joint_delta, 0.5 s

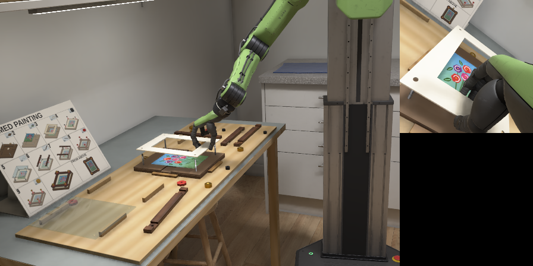R joints -13 40 82 -79 108, 287 -547 94, 0 -6 -100, -21 -98 6, 33, tips 15 23 124, 23 70 125, 6 71 125, -10 42 56. Torso joints 917. Base. Camera 1836 -148 648, -92 -25 -30, -23 97 -7

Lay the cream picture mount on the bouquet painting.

R501498495506499485t502520495i499489498m500490497r500500501 B500500500
